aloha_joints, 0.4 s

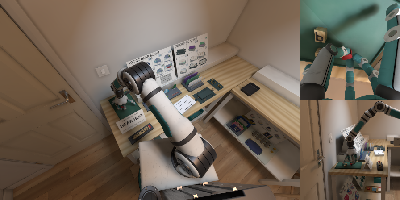R joints -34 56 84 5 43 -141, 542 340 858, -8 1 -100, -98 15 8, 12, tips 0 -14 146, 100 -32 139, 8 11 146, -9 12 146, -101 -33 139. Torso joints 768. Base. Camera 14 180 1702, 56 -8 -83, -13 -99 0
[-0.589, 0.982, 1.472, 0.087, 0.748, -2.463, 0.08, 0.000, -0.014, 0.146, 0.100, -0.032, 0.139, 0.008, 0.011, 0.146, -0.009, 0.012, 0.146, -0.101, -0.033, 0.139, 0.768, 0.000, 0.000, 0.000]

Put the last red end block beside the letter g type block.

[-0.589, 0.992, 1.454, 0.084, 0.758, -2.438, 0.00, 0.000, -0.012, 0.146, 0.100, -0.032, 0.139, 0.007, 0.010, 0.144, -0.007, 0.010, 0.145, -0.100, -0.033, 0.139, 0.768, 0.000, 0.000, 0.000]
